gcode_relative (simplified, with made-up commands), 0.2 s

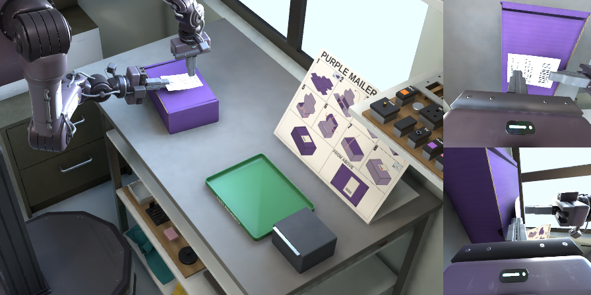R 468 4 101, 97 -16 -21, 21 -4 98, 0. L 555 -9 119, 0 0 -100, -99 16 0, 0. Base. Camera -205 -1352 1282, 39 60 -69, 84 -54 1

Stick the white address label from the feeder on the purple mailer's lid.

T1 G91 G1 X-0.8 Y0.4 Z-0.5 A0.0 B0.0 C0.0 S0.5
T2 G91 G1 X-1.0 Y-1.0 Z-15.7 A0.4 B0.0 C0.0 S0.0
